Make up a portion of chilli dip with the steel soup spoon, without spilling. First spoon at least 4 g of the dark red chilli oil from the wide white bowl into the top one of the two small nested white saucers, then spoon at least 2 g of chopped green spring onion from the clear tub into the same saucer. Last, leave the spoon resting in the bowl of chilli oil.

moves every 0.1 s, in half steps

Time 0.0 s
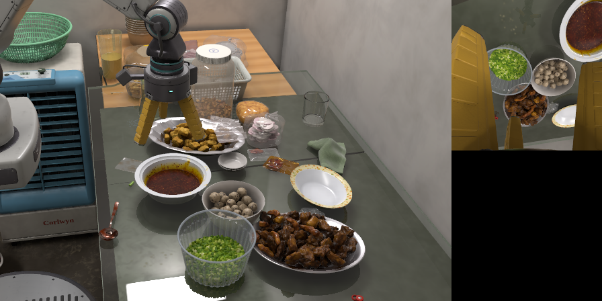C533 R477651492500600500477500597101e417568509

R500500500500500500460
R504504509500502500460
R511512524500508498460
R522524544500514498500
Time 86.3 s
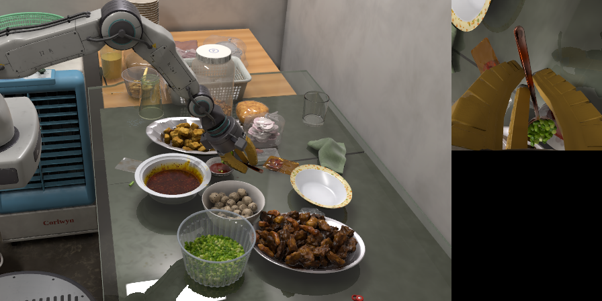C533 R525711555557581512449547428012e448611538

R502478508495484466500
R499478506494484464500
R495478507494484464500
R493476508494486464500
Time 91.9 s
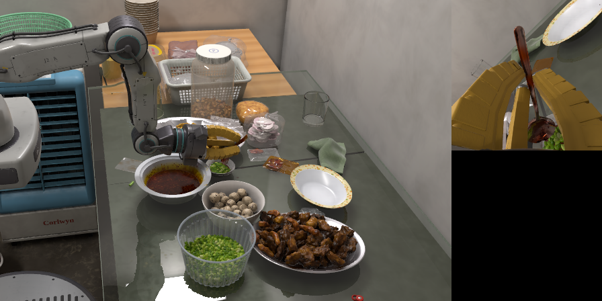C533 R517698559596518524513548413012e450621542

R509506494511504514500
R512510489515506521500
R512516487519510531500
R513520485523514538500
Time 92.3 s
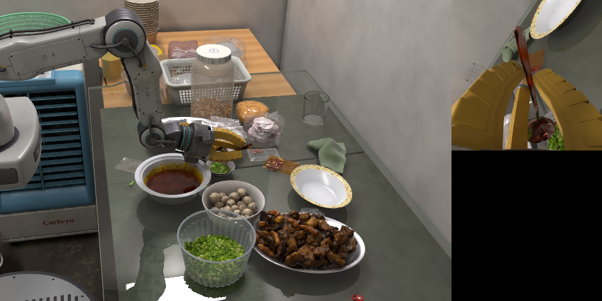C533 R520701557592533521497560420012e450617540

R515524484524516544500
R514526487519518549500
R512526489513518552500
R510526492508516556500
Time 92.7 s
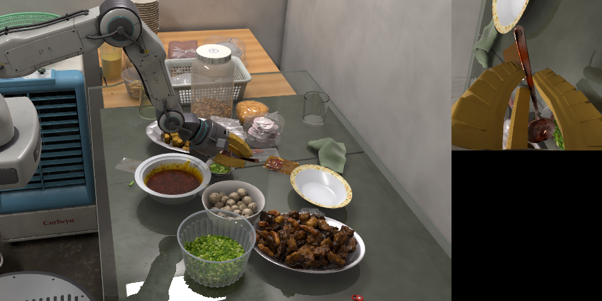C533 R523706554577562516464562430012e448610538

R507524492502514557500
R500520492502516557500
R492518490504520554500
R483518487503526553500
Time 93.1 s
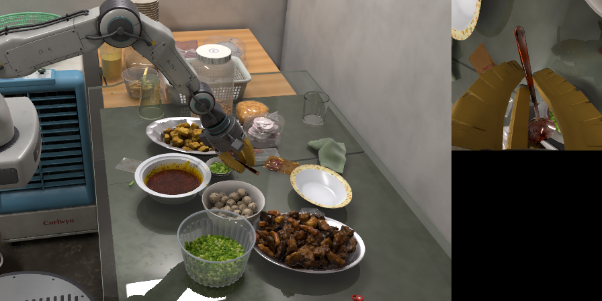C533 R523711553548587510433543439012e448610538

R477514487503530551500
R472508486504534548500
R468502486503538544500
R467494489500542539500
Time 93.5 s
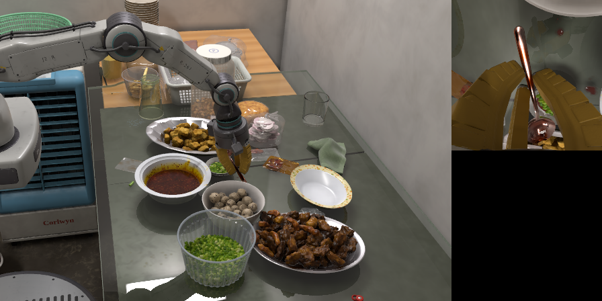C533 R518712550520598504411520458012e450618537

R465488491499544535500
R464482493497546533500
R462476496494548530500
R460472496493548526500
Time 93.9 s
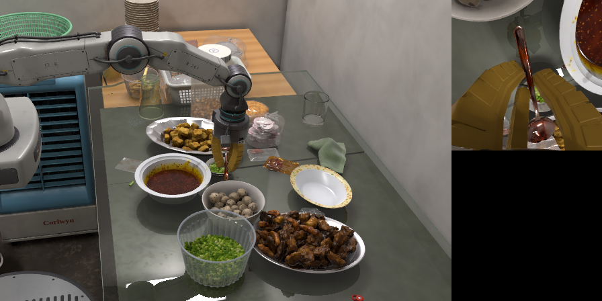C533 R510707549494600499400494497012e452625537

R460472494492546522500
R455482483493534516500
R451490472496520509500
R445492463499514504500
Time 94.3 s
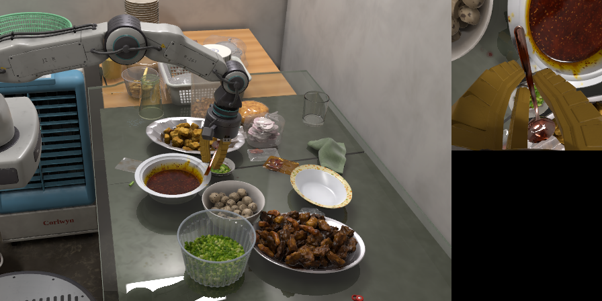C533 R500704545484599497403484520012e451619536

R435494457498512502500
R426496451498512502500
R422496451497520505500
R424494459494530510500
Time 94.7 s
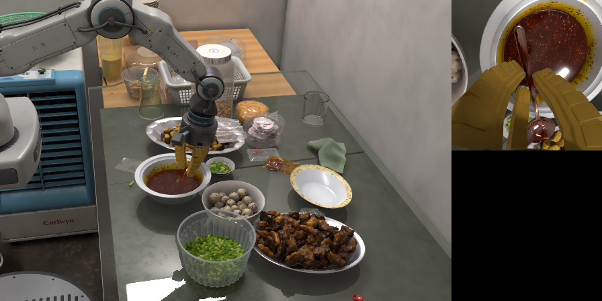C533 R484703535481598498407483533012e446602531

R431492474491542514500
R440490486487550517500
R446488495484552520500
R449488501480550523500
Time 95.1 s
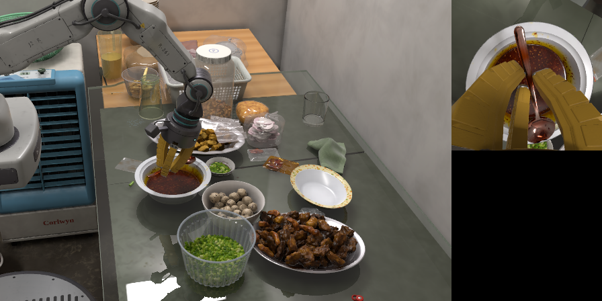C533 R471701532467594497429478567012e444597529

R456494505478544523500
R467506507480538523500
R481522506483526524500
R493532504488514521500
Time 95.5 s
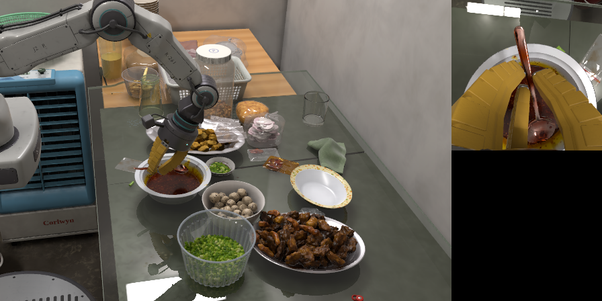C533 R465704534450587494451478585012e447603531

R498536500495506513500
R500534498
R499530496500500502500
R500524498
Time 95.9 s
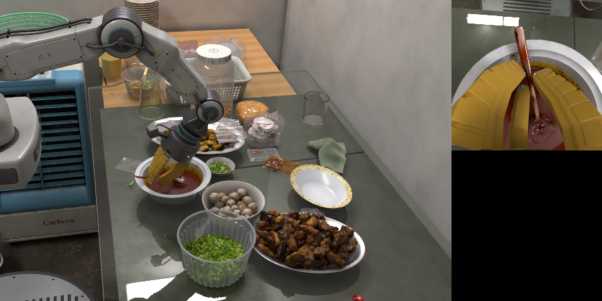C533 R465711534446584493454477586012e450613532

R500520498
R500514500
hold
R500502500
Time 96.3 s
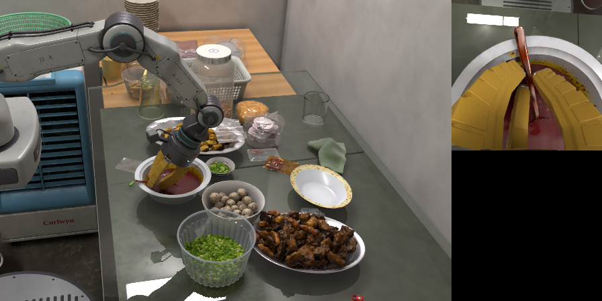C533 R465714534446584493454477586012e451616532

hold
hold
hold
R500500498500500500510
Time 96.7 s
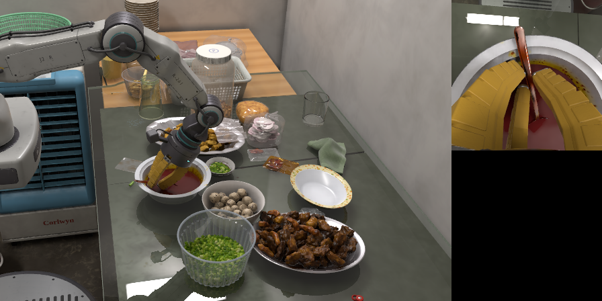C533 R465714534446584493454477586012e451616532

hold
hold
hold
hold
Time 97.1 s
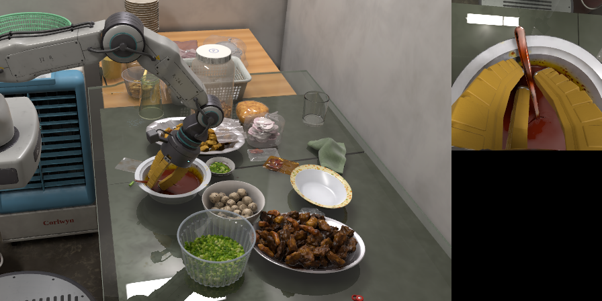C533 R465714534446584493454477586021e451616532

hold
hold
hold
hold
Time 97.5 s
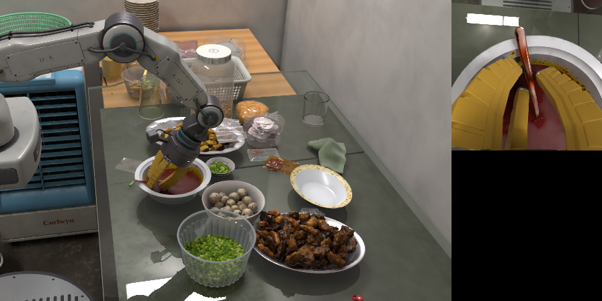C533 R465714534446584493454477586022e451616532

hold
R500498498
hold
hold
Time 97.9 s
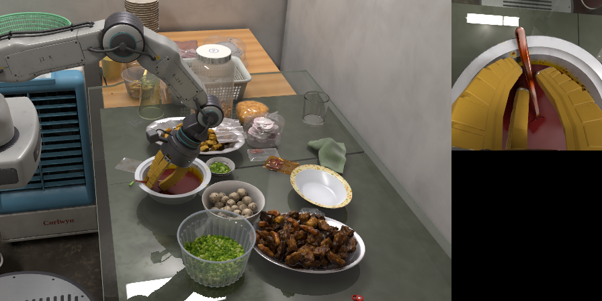C533 R465713534446584493454477586022e451616532

hold
R513486501500500500540
R525470503500500500540
R525452503502500498540
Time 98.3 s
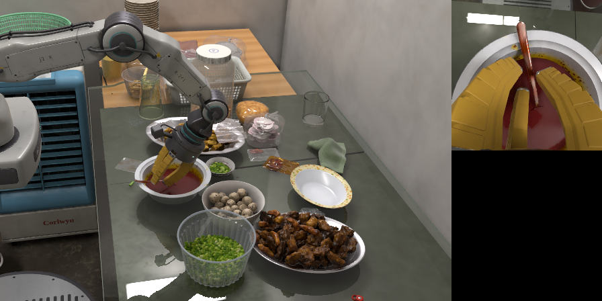C533 R468710534446584493454477586022e451615532

R518436500501500494540
R510428500503500485540
R504428499505500474540
R500432500505500466540
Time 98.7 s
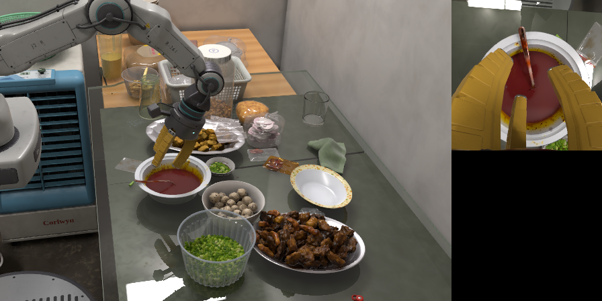C533 R471694534460591495450483585053e445600531

R500438500505500464540
R502444500505500466540
R504448499505500466535
R504452499503500469500
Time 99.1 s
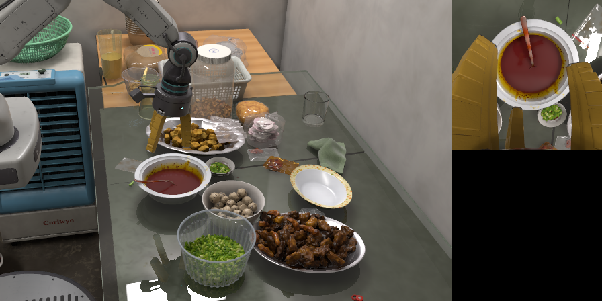C533 R471682535485599498447494585087e432580529

R502458500504500472500
R502468500504500479500
R502478500501500485500
R502490498501500494500
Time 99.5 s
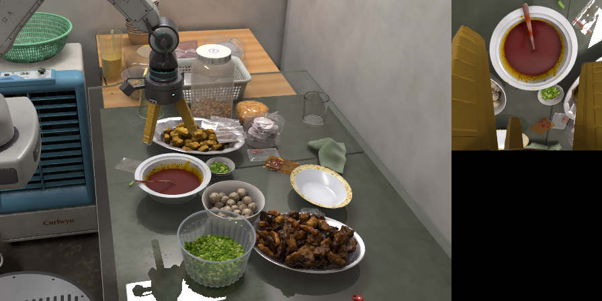C533 R471675535500600500447500585101e422571528

R500496498
hold
R500500500
hold
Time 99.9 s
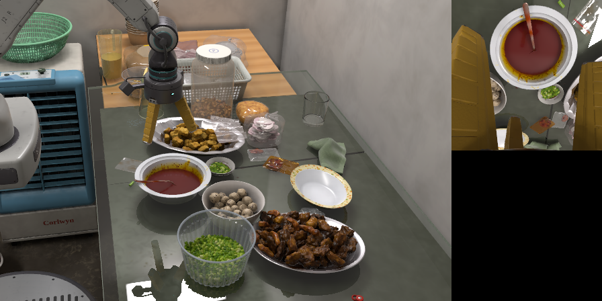C533 R471675535500600500447500585101e422571528

hold
hold
R502502498
hold
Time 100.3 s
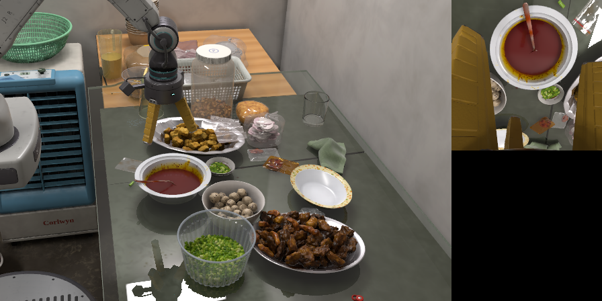C533 R472676534500600500447500585101e422571528

hold
hold
R500500500
hold
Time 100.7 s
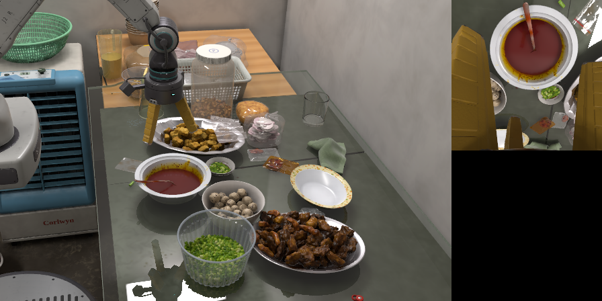C533 R472676535500600500447500585101e422571528

hold
hold
hold
hold
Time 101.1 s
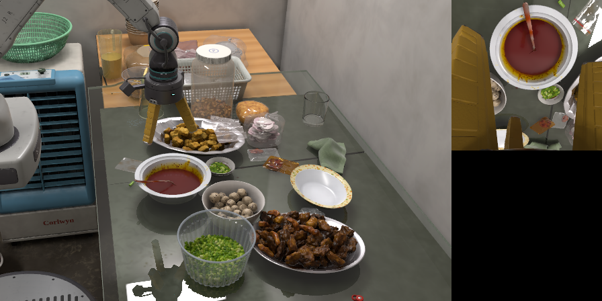C533 R472676535500600500447500585101e422571528

hold
hold
hold
hold
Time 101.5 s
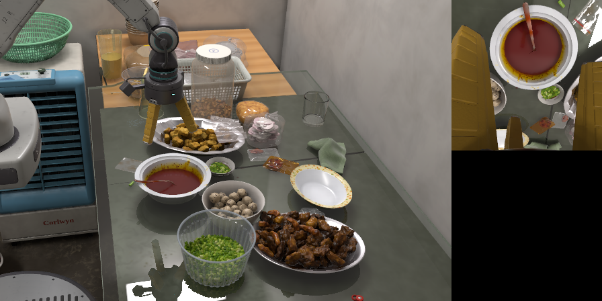C533 R472676535500600500447500585101e422571528

hold
hold
hold
hold
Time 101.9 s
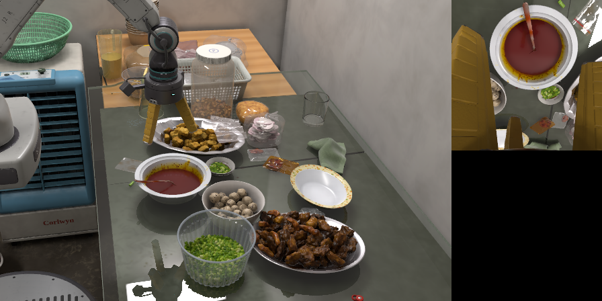C533 R472676535500600500447500585101e422571528

done
